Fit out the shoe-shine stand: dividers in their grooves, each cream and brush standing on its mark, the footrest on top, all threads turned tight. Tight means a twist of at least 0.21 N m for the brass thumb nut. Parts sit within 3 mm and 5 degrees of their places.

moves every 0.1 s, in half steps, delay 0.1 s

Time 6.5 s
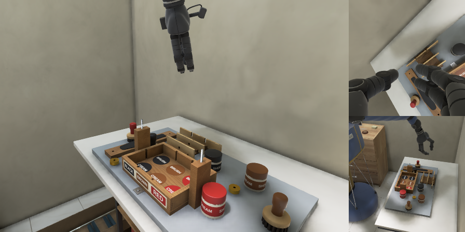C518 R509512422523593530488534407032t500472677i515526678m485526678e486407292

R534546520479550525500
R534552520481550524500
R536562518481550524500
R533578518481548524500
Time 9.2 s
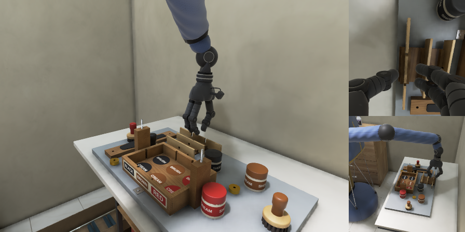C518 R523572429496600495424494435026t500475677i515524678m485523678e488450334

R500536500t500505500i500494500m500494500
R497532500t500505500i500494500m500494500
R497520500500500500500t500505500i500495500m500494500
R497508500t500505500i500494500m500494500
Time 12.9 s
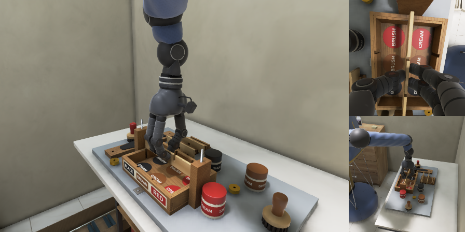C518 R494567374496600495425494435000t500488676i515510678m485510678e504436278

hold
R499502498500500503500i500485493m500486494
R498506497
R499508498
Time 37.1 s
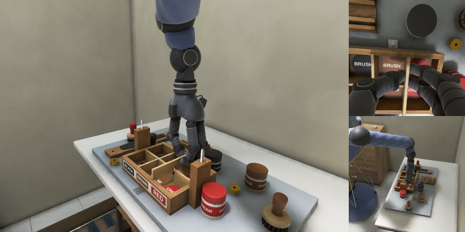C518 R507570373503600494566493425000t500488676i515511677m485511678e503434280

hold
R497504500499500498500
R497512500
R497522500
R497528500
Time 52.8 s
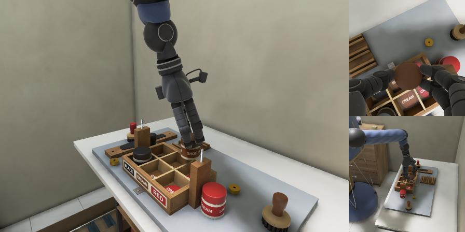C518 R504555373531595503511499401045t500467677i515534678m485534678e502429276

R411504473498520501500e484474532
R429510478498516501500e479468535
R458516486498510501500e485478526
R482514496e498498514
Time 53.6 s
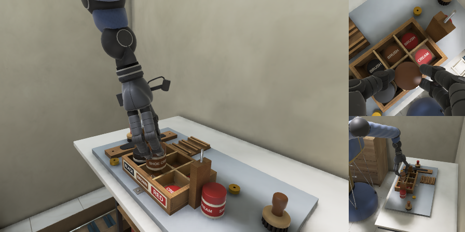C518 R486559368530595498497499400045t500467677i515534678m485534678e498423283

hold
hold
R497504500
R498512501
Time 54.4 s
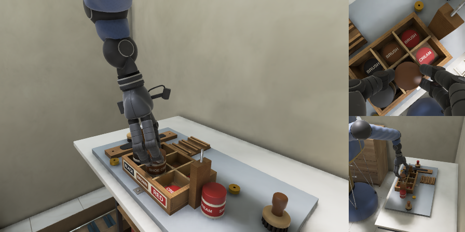C518 R486566368529596498497499400045t500467677i515534678m485534678e500428285

R497522502
R496512501
R496504498
hold
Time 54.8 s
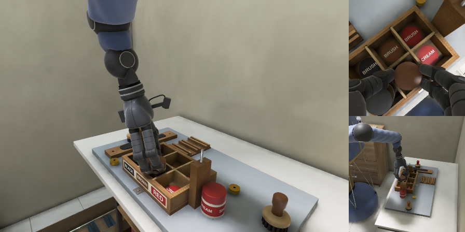C518 R486570368529596499497499400044t500467677i515533678m485534678e501431286

hold
hold
R498500501t500507499i500495499m500495499
Rt500501500i500500501m500499500e498498504
Rt500498500i500501500m500501500
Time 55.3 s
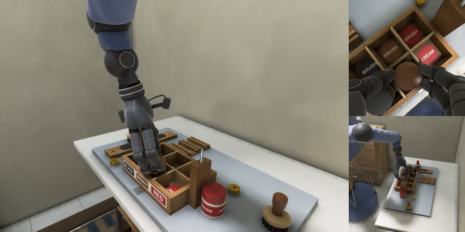C518 R486570368529596498497499400046t500466677i515534678m485534678e500430287

Rt500497500i500503500m500503500
R497500500500500500500t500496500i500504500m500504500
Rt500492499i500508499m500509500
R497498500t500487499i500512499m500517500
Rt500489500i500510500m500519500
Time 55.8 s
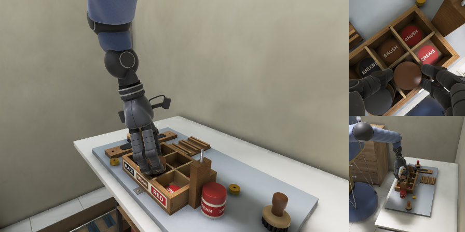C518 R486570368529596498497499400058t500459676i515540678m485539678e500430287

Rm500516500
Rm500510499
Rm500498500
Rm500493501
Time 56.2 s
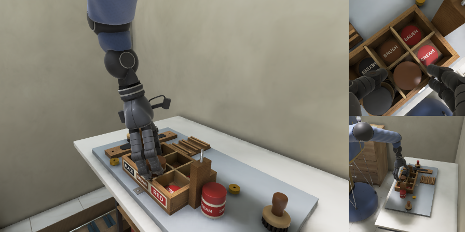C518 R486570368529596498497499400079t500450677i515548678m485557677e500430287

Rm500493501
hold
R498492501m500497500
R498484501m500497500
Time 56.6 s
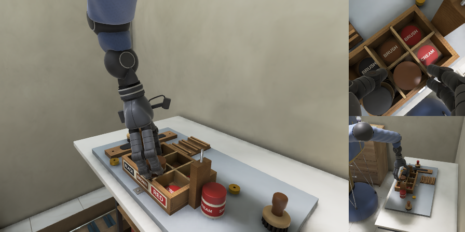C518 R486570368529596498497499400077t500450677i515548678m485550678e500430287

R499468498
R500450497m500499500
R516442488500504500500
R542448469500510500500
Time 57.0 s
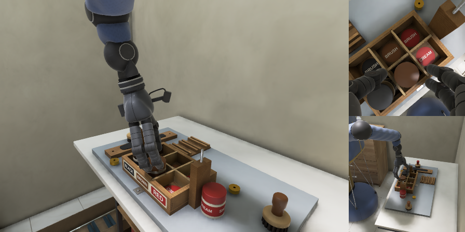C518 R487562368529596499497499400076t500450677i515548678m485548678e499425282

R569454452500514500500e503486423
R579462445500516500500
R580466444499516498500
R579470445499518498500
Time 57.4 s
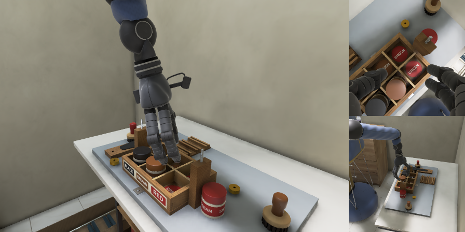C518 R502554357528596496487500401076t500450677i515548678m485548678e500423265

R579484445499516498500e505508439
R575510447500516500500e509520448
R558536457500512500500
R534556475499508498500
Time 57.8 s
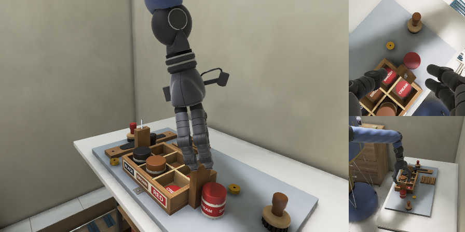C518 R518554346527596492475499403076t500450677i515548678m485548678e501426254

R513552491
R500536497
R497516500
R496504501
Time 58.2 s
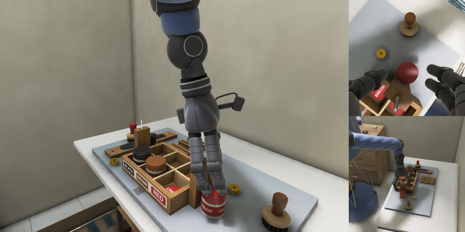C518 R522563344528596491473499404076t500450677i515548678m485548678e504431255

hold
hold
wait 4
R498504501t500505500i500495500m500495500
R498514501
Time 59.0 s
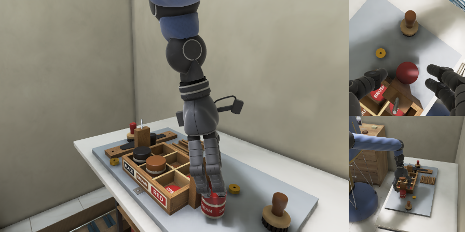C518 R521564344528596491473499404075t500450677i515548678m485548678e504432255

R497528500t500505500i500495500m500495500
R499534498t500505500i500495500m500495500e508522507
R499530498t500505500i500495500m500495500e506518505
R497518500t500505500i500495500m500495500e505514504
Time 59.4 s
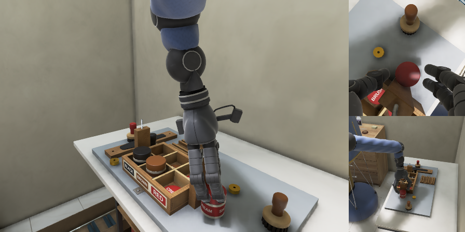C518 R522571344528596491473499404063t500457677i515542678m485542678e505435257

R496508501t500505500i500495500m500495500
Rt500505500i500494500m500495500
Rt500505500i500494500m500494500
Rt500506500i500494500m500494500
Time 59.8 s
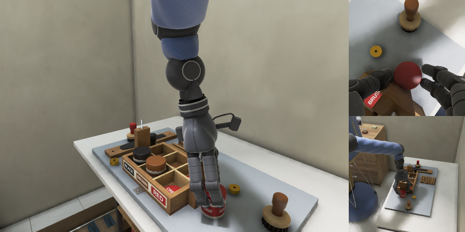C518 R521573344528596491473499404051t500463677i515536678m485536678e505436258

Rt500506500i500494500m500494500
Rt500503499i500497499m500498499
Rt500507498i500494498m500495498
R498496501t500512496i500491497m500491497
R498486501
R497472500t500513497i500490498m500490498
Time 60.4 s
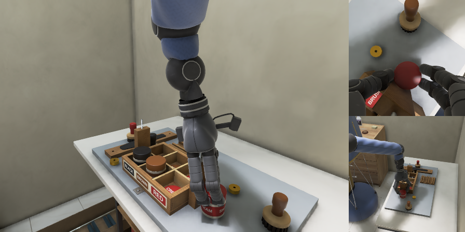C518 R522573344528596491473499404045t500466677i515533678m485533678e505436258

R497448500
R497428500
R497406502e482456479
R497392502e476446478
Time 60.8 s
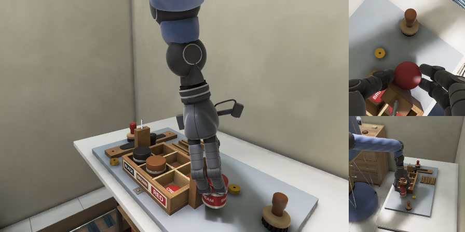C518 R522561343528596492473499404045t500466677i515533678m485533678e502429253

R497386502e473446477
R496384501e473450477
R496384501e473450480
R489392498500498500500e469446481
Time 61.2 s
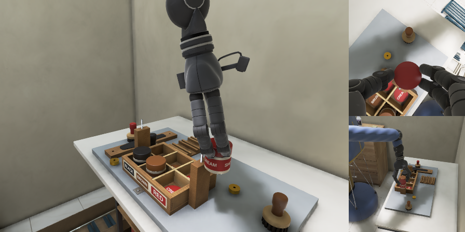C518 R521538344528596492473500404045t500466677i515533678m485533678e496417248

R459424488500490500500e459436475
R426466480497482500500e467452472
R410506492497476500500e488482487
R415536516498472501500e505506511
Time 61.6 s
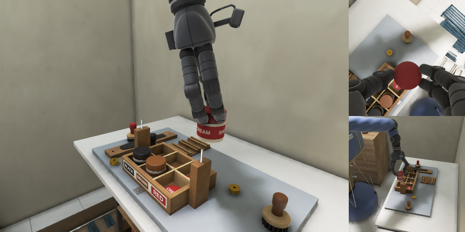C518 R511525341529596494482499402045t500466677i515533678m485533678e489407244

R437552549498474501500e517516547
R456562569500478500500e522524571
R472578560501484502500e527536567
R483592535501490502500e534554550
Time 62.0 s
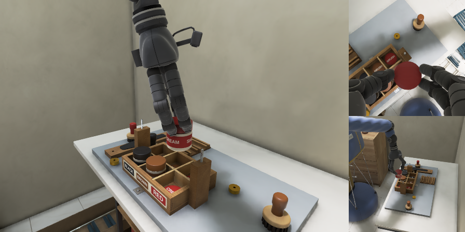C518 R499537352530596499500499400045t500466677i515533678m485533678e493410258

R492590513e542572526
R497574502
R499552498
R497532500
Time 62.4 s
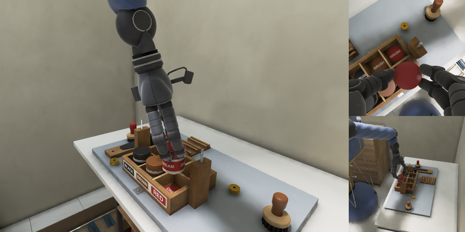C518 R498556354529596500503499400045t500466677i515533678m485533678e499422264

R496512501
hold
hold
hold
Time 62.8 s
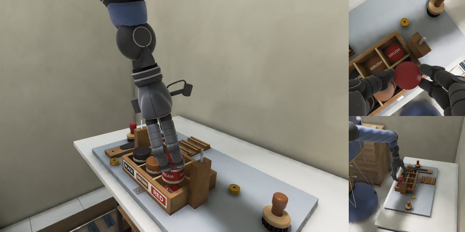C518 R498559354529596500503499400045t500466677i515533678m485533678e500423264

R498502501
R497510500
R499524498502500499500
R499536498
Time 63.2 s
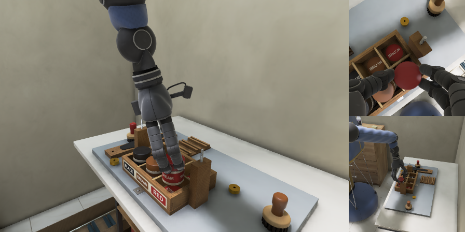C518 R498562354529596501503500400045t500466677i515533678m485533678e501425265

R497538500
R497530500
R497520500e506516505
R497512500e502508503
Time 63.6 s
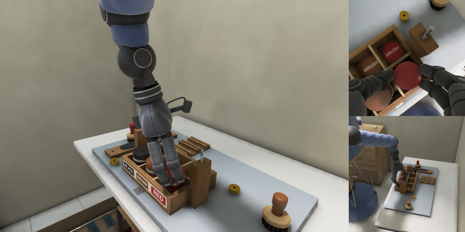C518 R498569354529596501503500400045t500466677i515533678m485533678e503430267

hold
hold
hold
R497496502502500503500e508518484
